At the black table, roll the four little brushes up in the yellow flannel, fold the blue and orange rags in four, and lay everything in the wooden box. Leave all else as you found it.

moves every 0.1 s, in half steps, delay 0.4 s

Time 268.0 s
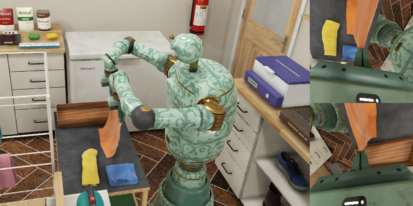C531 R465739655509600502404509473003e479690722 L480739599508600502596491527002e503689532

R529514508502500494500 L529514508502500494500
R527516507 L527514507
R524516507501500496500 L524516505502500497500
R521516505 L523518506501500496500
R519518504501500496500 L521518505501500496500e498518503
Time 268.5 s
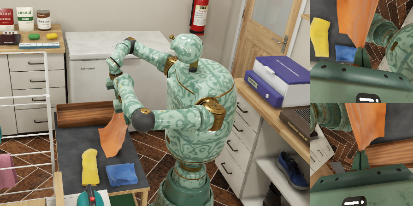C531 R472743657513599504405514473003e481692725 L487743601513599504595487527002e503691531

R518518506 L518518506e500522497
R518518506501500498500 L518518506501502498500
R517520504501500498500 L517520504
R515520503 L515520503501500498500
R510518503500500497500 L510518503
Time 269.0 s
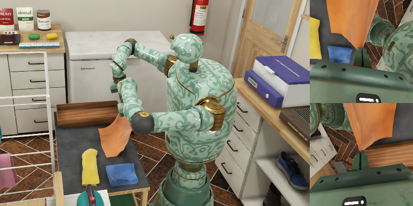C531 R478748659517598504405518473003e482694727 L493747603516599505595483527002e503694531

R508518503 L506516502500500497500
R503518502501500498500 L504518501500500497500
R500518500501500498500 L500518500501500498500
R497516498 L498518499501500498500
R497516498 L497516498
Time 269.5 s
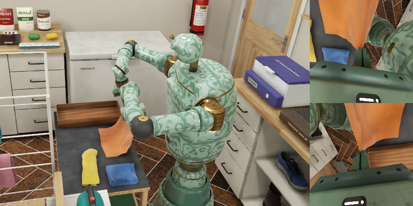C531 R482753660519598505406519473003e483698728 L497753604518598505595482527002e503700531

R498516499501500498500 L497516498
R497514500 L496514499501500498500
R496512499 L497512500
R498508499 L498508499
hold
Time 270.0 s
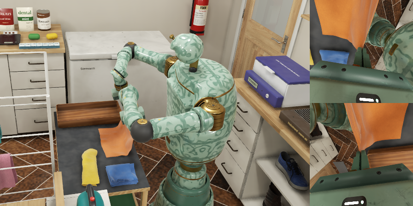C531 R481758660520598505406521473003e482700727 L496758604519598505594480527002e503703531

R500500500
hold
hold
hold
R494502498500500497500 L494502498501500498500
R486504495501500496500 L485506497501500496500
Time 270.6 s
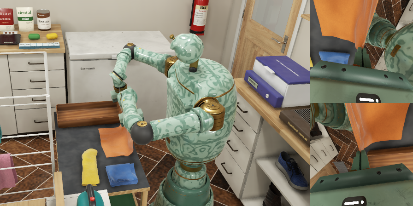C531 R480760659520598506406521473003e482701727 L495760603520598506594480527002e503705530

R479508492502500494500 L477508494501500496500
R476510493502500494500 L474508491501500496500
R473510493502500494500 L474510491501500496500
R471510492502500494500 L473510493502500494500
R473512493503500492500 L473512493502500494500
R474512491503500492500 L473512493502500494500
